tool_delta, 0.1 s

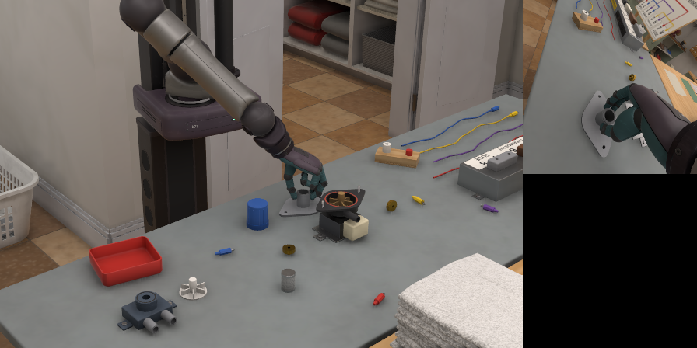R 101 979 1824, 0 100 0, 99 0 17, 26, tips 15 25 124, 24 66 126, 7 66 125, -10 42 57, -22 42 51. Base. Camera 1014, 0 45 89, 100 0 0

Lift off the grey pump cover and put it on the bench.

R500501486500500500504t500497500i500503499m500503500r500500500l501499501 B500500500
